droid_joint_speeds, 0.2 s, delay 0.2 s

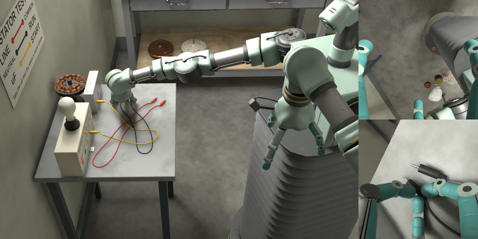R joints 75 24 -104 10 97 -88 -58, 599 -569 7, -11 -56 -82, 15 81 -57, 9, tips 0 -13 132, 14 6 133, -8 5 133. L joints 130 49 -80 118 -101 143 -67, 307 231 426, 0 0 -100, 0 -100 0, 142, tips 0 82 147, 71 -41 147, -71 -41 147. Torso joints 350. Base. Camera 737 810 1160, -20 -70 -69, -96 29 -2

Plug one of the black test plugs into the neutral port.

[0.17, 0.23, 0.01, 0.52, 0.01, -0.27, 0.32, 1.00, 0.000, 0.005, -0.004, -0.008, -0.006, -0.006, 0.009, -0.005, -0.006, 0.01, 0.01, 0.00, 0.00, 0.00, 0.01, 0.00, 0.00, 0.000, 0.000, 0.000, 0.000, 0.000, 0.000, 0.000, 0.000, 0.000, -0.001, 0.000, 0.000, 0.00]
